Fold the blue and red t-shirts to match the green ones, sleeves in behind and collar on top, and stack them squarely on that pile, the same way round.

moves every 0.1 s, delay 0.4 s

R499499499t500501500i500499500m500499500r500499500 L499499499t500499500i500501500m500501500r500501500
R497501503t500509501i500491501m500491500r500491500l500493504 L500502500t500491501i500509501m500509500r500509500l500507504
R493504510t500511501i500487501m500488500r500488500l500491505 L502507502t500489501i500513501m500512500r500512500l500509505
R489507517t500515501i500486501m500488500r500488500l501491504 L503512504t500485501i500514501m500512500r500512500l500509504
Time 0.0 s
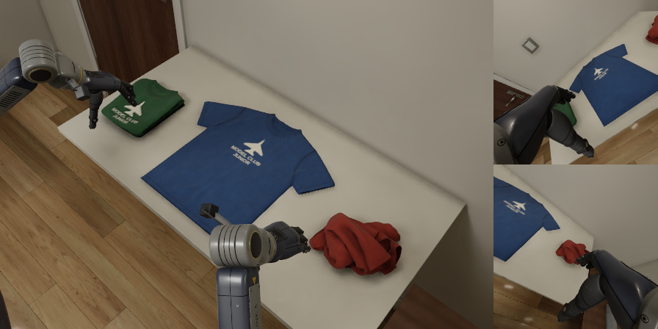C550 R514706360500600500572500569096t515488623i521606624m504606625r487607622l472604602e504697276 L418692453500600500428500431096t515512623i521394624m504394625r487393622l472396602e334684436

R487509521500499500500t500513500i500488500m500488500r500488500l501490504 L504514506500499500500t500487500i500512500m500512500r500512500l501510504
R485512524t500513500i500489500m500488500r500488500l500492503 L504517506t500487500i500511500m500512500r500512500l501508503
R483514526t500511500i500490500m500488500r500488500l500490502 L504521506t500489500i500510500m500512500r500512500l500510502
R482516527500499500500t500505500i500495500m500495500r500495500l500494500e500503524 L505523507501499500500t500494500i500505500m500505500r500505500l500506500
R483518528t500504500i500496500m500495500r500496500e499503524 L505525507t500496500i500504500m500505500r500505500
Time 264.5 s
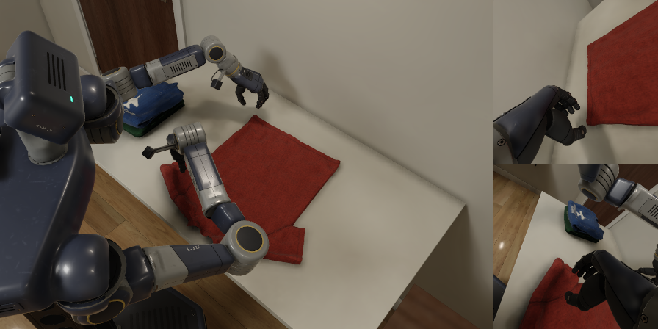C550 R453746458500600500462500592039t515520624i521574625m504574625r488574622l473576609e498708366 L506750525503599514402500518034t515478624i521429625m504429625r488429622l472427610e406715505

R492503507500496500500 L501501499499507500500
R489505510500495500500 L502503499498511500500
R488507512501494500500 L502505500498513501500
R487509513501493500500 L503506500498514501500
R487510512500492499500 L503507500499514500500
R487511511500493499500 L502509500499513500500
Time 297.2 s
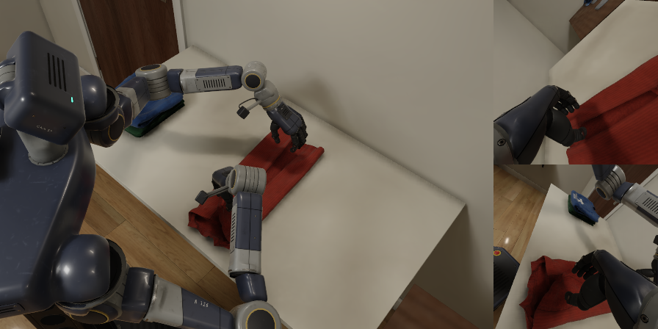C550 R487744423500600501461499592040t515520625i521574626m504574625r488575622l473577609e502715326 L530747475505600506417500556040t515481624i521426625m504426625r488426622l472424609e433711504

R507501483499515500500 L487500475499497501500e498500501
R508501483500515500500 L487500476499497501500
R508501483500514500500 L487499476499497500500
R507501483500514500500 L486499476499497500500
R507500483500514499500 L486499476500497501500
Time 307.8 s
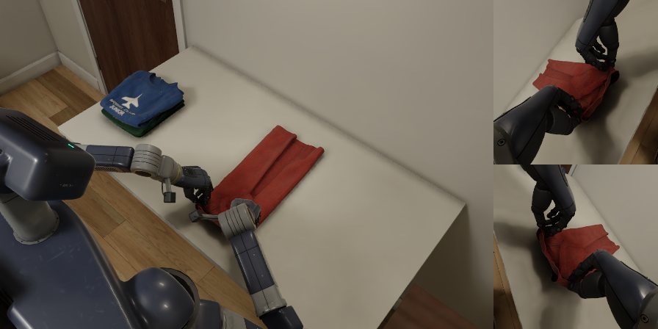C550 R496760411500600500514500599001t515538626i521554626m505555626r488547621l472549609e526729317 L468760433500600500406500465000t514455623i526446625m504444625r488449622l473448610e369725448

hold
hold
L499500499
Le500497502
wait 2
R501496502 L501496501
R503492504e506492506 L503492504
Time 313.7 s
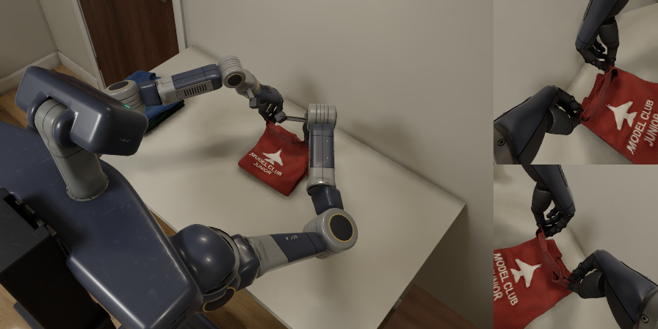C550 R548743476501600500514499599001t515538626i521554626m505555626r488547621l472549609e545706373 L519743498500600500406500465000t514455623i526446625m504444625r488449622l473448610e418705478

hold
hold
R501503501 L501503501
R502507502 L502507502
R503510504 L503510504
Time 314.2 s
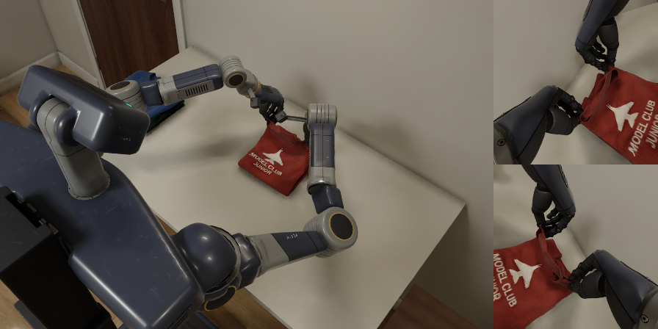C550 R548744477500600500514500599001t515538626i521554626m505555626r488547621l472549609e545706374 L520744499500600500406500465000t514455623i526446625m504444625r488449622l473448610e419705477

R503513505 L503512505
R504514504 L504514504
R504514504 L504514504
R504514505 L503513505
R504514505 L504513506
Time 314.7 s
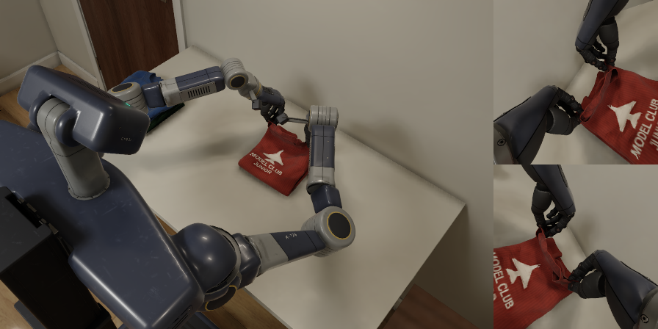C550 R549747479500600500514500599001t515538626i521554626m505555626r488547621l472549609e544707375 L521748501500600499406500465000t514455623i526446625m504444625r488449622l473448610e420706477

R504513505 L504514505501500500500
R504513505 L503513505
R503511503 L502511504
R502508502 L502507502
L501503500
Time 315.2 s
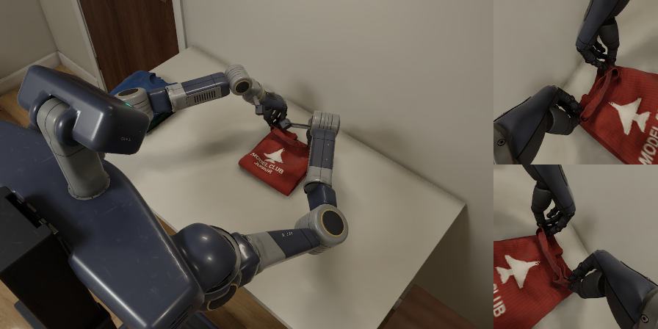C550 R552756482500600500514500599001t515538626i521554626m505555626r488547621l472549609e541709378 L524756504500600500406500465000t514455623i526446625m504444625r488449622l473448610e423709475

R500500499500500500500
L499500499
hold
hold
hold
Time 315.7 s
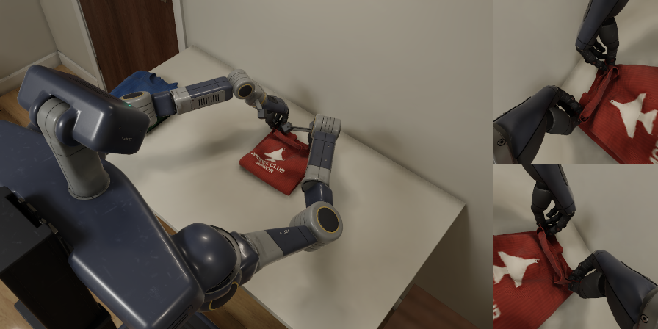C550 R554761483500600500514500599001t515538626i521554626m505555626r488547621l472549609e538711380 L525760506500600500406500465000t514455623i526446625m504444625r488449622l473448610e426710473

hold
L499498498
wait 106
R500500501 L501500501
R502501502 L502501503
R503501503 L502501503
R503501504 L502501504
R503500503 L503500504
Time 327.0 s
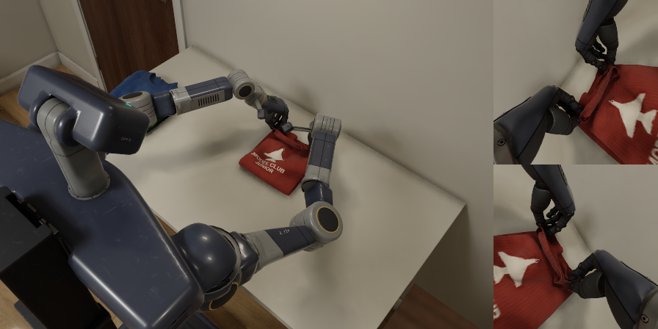C550 R554760484500600500514500599001t515538626i521554626m505555626r488547621l472549609e538710380 L525760506500600500406500465000t514455623i526446625m504444625r488449622l473448610e426710473

R502500502 L502500503
hold
hold
R499499499 L499499499
hold
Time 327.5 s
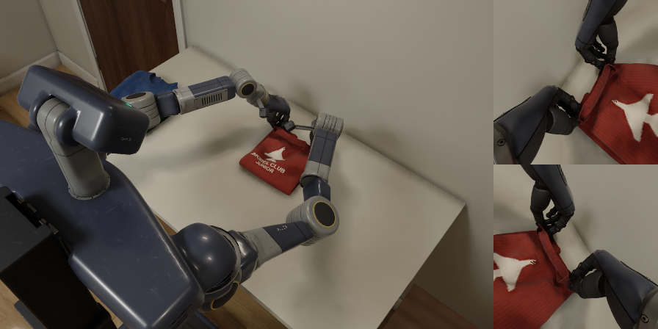C550 R555761486500600500514500599001t515538626i521554626m505555626r488547621l472549609e536709383 L527761508500600500406500465000t514455623i526446625m504444625r488449622l473448610e429710472

hold
R500500499501500500500t504537482i498481491m499490495r500502500l500501500 L500500500500500499500t504474486i494515493m501508496r500499500l499499500
R501501500t502519491i499494496m499499497r499508501l499505500 L501501501t503490494i495506496m500501498r499492500l499492500
R501501501502500500500t500496498i499509499m499509499r500516501l499516501 L501501501501500498500t501511501i497492500m500491500r499485500l499488500
R501500501t499486499i499515500m500511499r500517500l500520500 L500501501t502520502i499487500m500489500r500487500l499484500
R500501500502500499500t500483500i500515500m500512500 L500501501501500498500t503523503i499486501m500488501r501491500l501489500
R500501500502500499500i500509499m500507500r500509500 L500501500t501515501i499491500m500494500r500494500l501492499
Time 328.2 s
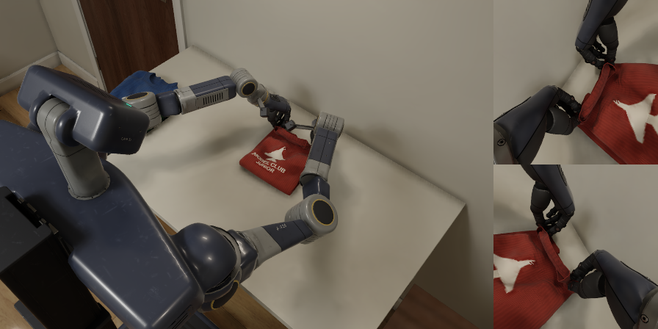C550 R556762487500600501514499599001t516538626i522554626m505555626r488547621l472549609e536709384 L527762509501600500406501465000t514455623i524445625m504444625r488449622l473448610e429710472

R501501500502500500500t500495500i500502499m500503500r500505500l501503500 L500501500501500498500t500505500i500498500m500498500r500496500
R501500500502500500500t499500500i500499500 L501501501
R500500500502500500500t500501500l500501500 L501501501501500498500t500499500
R501500501502500500500 L501500500
R501501501502500499500 L500501501501500498500
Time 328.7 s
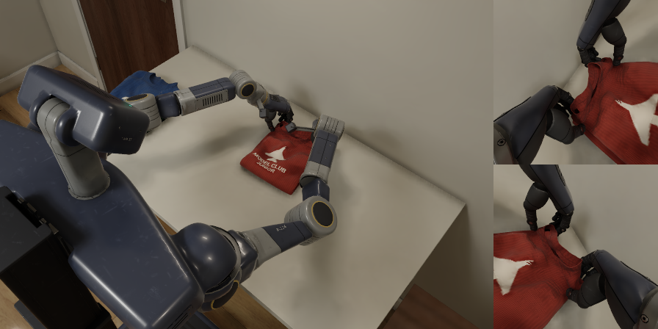C550 R557763488501600504514496599030t515525624i521570625m504569625r488566622l472570609e536710384 L528763510504600501406504465030t515476624i521430625m504430625r488433622l472430609e429711472

R500501500502500499500 Lt500497500i500501500r500505500l500505500
L499500500500500499500t500493499i500504499m500502500
Lt500493499l500505500
Lr500502500l500503500
Lt500499500i500501500m500501500r500502500
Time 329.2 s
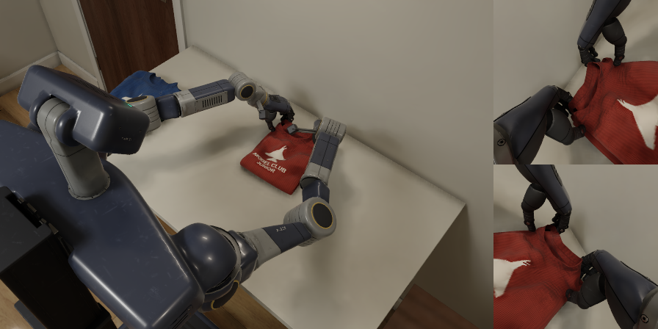C550 R558763489501600507514493599030t515524624i521569625m504569625r488569622l472571609e535711384 L529764511507600503406508466030t515476624i521431625m504431625r487431622l473428609e429712471

Lt500501501l500502500
Lt500502501r500502500
Lm500501500l500502500
R499498498 Lr500502500
Li500500501
Lt500501500
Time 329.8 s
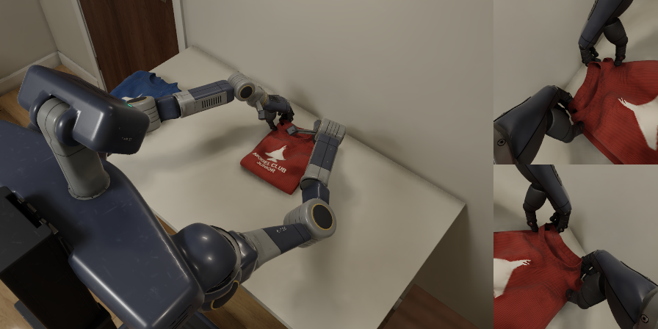C550 R558764489501600508514492599030t515524624i521569625m504569625r488569622l472571609e535712383 L529764511508600503407508466021t515470624i521435625m504433625r488438622l472436609e429713471

Lm500501500l500501500
Li500501500r500501500
R500499500 L500499500
R501499502 L502499502
R503499504 L504499504
R504499505 L505499505
R505498506 L505499506
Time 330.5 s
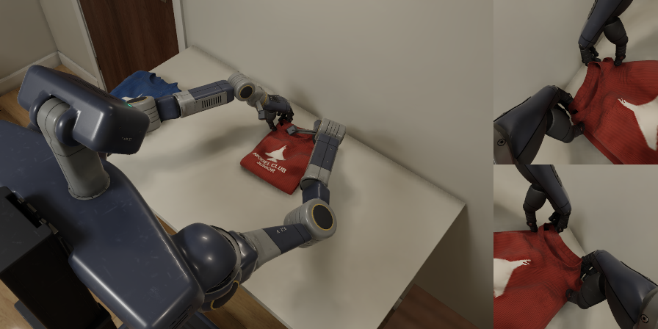C550 R558763489501600508514492599030t515524624i521569625m504569625r488569622l472571609e536712383 L529764512508600503407508466022t515472624i521435626m504434625r488440622l472438609e429713471

R505498506 L504499506
R504499505 L503499505
R503499504 L504498504
R501499502 L502499502
hold
